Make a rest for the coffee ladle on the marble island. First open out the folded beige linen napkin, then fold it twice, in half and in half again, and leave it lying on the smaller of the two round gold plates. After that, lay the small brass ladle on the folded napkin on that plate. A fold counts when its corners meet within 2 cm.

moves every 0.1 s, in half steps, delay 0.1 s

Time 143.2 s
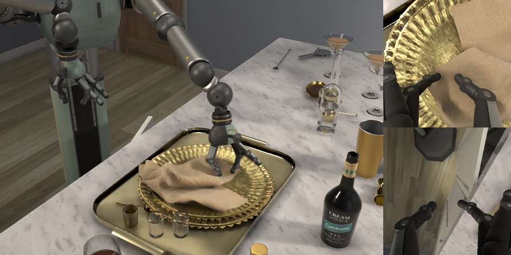C530 R406669590500600500599500487042t500469645i523603629m500529647r477599632e338573577 L530705542510595470407498463025t500523645i523400631m500481646r477395627e484623631

Lt500480492i500505504m500528487r500508507
Lt500479492i500506505m500526487r500507507
Lt500484494i500506505m500517492r500506505
L498496507500500500500t500486495i500506505m500514494r500507507
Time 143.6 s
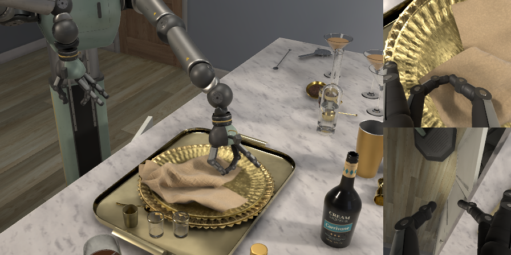C530 R407669589500600500599500487042t500469645i523603629m500529647r477599632e338573577 L530706542511595470407499463000t500510641i523405636m500498639r477395626e484623631

Li500505504m500516493r500509508
Lt500486494m500517491r500509508
Lt500485493i500502501m500518490r500507506
hold
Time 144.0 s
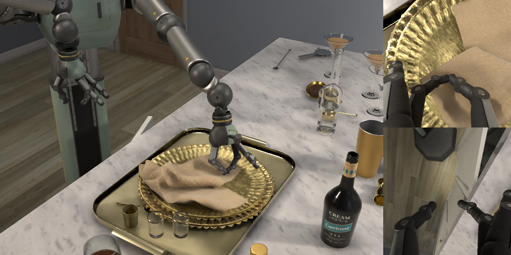C530 R407669589500600500599500487042t500469645i523603629m500529647r477599632e338573577 L531706542511595471407500462000t500510642i523411640m500498641r477397629e484623631

Lt500488494i500504502m500513493r500509507
Lt500495498i500507504m500504499r500510508
Lt500502501i500507504m500495503r500510508
Lt500504501m500492504r500511509
